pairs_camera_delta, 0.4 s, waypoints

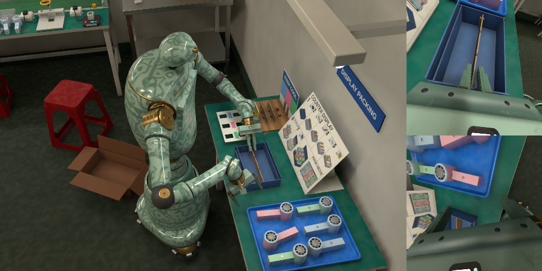R 196 256 1666, 44 64 63, -79 61 -6, 110. L 248 66 1953, 15 99 -8, -98 14 -11, 14. Base. Camera 1489, -2 -70 -71

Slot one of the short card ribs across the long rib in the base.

R: position x=+0 y=+0 z=+0 | L: position x=+2 y=-67 z=-1 rotation rx=+3.1 ry=-0.3 rz=+0.1 | base forward=+0 left=+0 turn_left=+0.0
